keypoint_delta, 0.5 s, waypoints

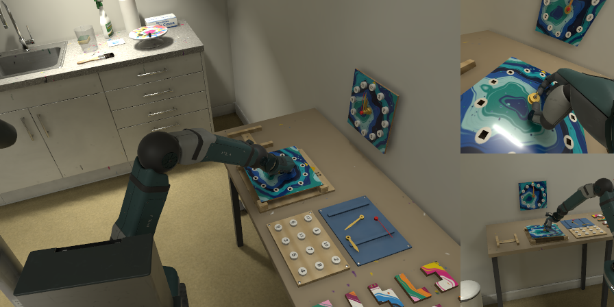R 109 848 961, -9 91 39, 97 0 22, 6, tips 16 32 106, 20 63 107, 7 44 66. Base. Camera 872, -5 61 79, 100 9 0

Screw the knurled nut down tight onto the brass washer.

R501505500504499501492499498t505517492i501482489m500501499
